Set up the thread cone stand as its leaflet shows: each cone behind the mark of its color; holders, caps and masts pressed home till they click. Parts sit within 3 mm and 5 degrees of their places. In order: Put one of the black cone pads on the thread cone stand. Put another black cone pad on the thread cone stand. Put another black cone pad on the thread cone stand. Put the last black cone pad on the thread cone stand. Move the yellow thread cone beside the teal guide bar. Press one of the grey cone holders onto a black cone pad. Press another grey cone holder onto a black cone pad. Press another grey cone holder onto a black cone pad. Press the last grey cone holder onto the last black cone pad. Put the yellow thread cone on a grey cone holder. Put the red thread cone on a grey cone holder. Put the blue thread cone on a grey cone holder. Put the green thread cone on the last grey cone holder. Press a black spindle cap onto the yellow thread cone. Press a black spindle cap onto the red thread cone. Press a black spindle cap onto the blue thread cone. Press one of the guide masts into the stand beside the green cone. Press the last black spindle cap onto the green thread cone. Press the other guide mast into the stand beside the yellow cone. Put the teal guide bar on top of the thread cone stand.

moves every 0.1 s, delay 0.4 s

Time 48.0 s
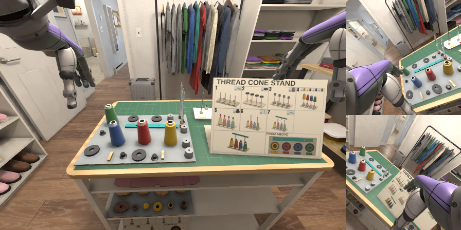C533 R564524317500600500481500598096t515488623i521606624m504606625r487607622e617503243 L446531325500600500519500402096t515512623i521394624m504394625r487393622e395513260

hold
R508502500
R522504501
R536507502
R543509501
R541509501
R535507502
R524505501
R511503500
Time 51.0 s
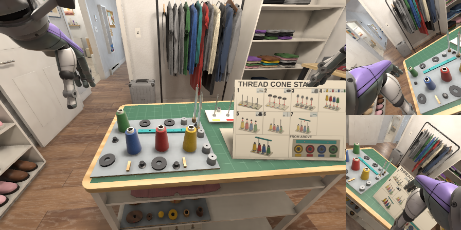C533 R588529318500600500481500598096t515488623i521606624m504606625r487607622e622535254 L446531325500600500519500402096t515512623i521394624m504394625r487393622e395513260

B522539490
B522539490
B523540490
B522539491
B521538491
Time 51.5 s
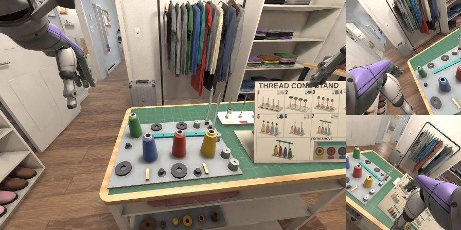C533 R588529318500600500481500598096t515488623i521606624m504606625r487607622e624535253 L446531325500600500519500402096t515512623i521394624m504394625r487393622e397514259

B520536491
B520535491
B519533491
B517530492
B516528493
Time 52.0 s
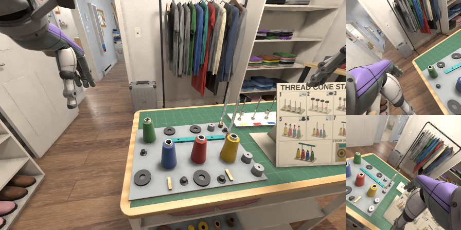C533 R588529318500600500481500598096t515488623i521606624m504606625r487607622e624535253 L446531325500600500519500402096t515512623i521394624m504394625r487393622e397513259

B514525494
B512522494
B511520495
B509516496
B507513497
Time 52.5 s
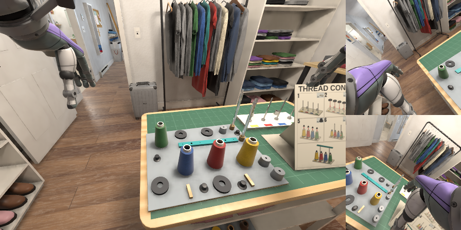C533 R588529318500600500481500598096t515488623i521606624m504606625r487607622e622535254 L446531325500600500519500402096t515512623i521394624m504394625r487393622e395513260

B505509498
B503506499
B502503499
B500502497
B500503494
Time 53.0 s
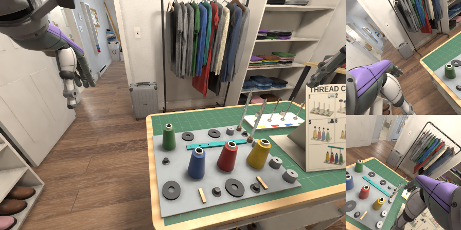C533 R588529318500600500481500598096t515488623i521606624m504606625r487607622e622535253 L446531325500600500519500402096t515512623i521394624m504394625r487393622e395513260

B500506489
R499500500 B500509484
B500512480
B501515476
B501517471
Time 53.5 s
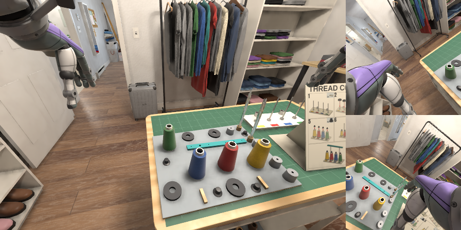C533 R588529318500600500481500598096t515488623i521606624m504606625r487607622e621535254 L446531325500600500519500402096t515512623i521394624m504394625r487393622e394514260

B501520466
B500522462
B500524460
B501526455
B502528451
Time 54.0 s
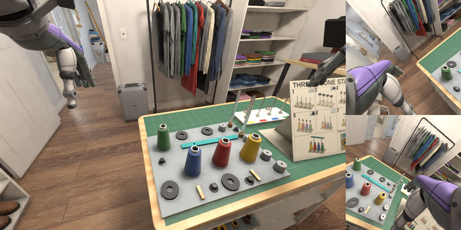C533 R588529318500600500481500598096t515488623i521606624m504606625r487607622e621535254 L446531325500600500519500402096t515512623i521394624m504394625r487393622e394513260

B502530448
B502532445
B501533443
B502535440
B502536438
